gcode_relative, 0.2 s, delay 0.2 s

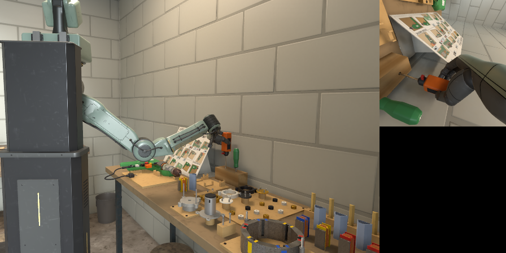R 419 -723 215, 45 -77 -46, 87 50 1, 35, tips 18 28 148, 31 82 150, 9 83 150, -13 52 67. Base. Camera -1029 -437 431, 99 -6 -9, -6 -100 1

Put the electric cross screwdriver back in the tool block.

G91 G1 X-1.9 Y0.1 Z-16.3 A0.0 B0.0 C0.0 S20.6
